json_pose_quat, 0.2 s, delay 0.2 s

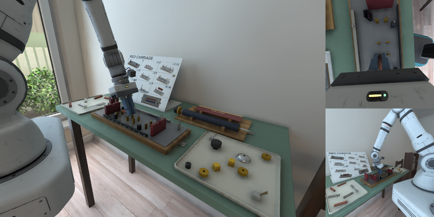R 415 145 54, 12 -38 -92, -95 -30 0, 11. Base. Camera 179 -402 307, 55 75 -37, 81 -58 4
{"arm": {"position": [0.415, 0.145, 0.054], "rotation": [0.118, 0.790, -0.579, 0.164], "gripper": 0.011}, "base": [0.000, 0.000, 0.000]}

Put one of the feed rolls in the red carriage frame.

{"arm": {"position": [0.415, 0.145, 0.052], "gripper": 0.022}}
